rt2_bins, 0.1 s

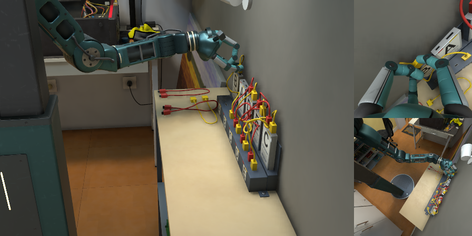R 288 -618 184, -9 -84 -53, -13 54 -83, 17, tips 0 15 120, 15 9 151, -15 9 151. Base. Camera -957 -283 688, 87 -10 -48, -11 -99 0

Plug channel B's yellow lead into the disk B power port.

0 128 128 127 127 119 128 252 128 128 128 128 128 128 128 128 128 128 128 128
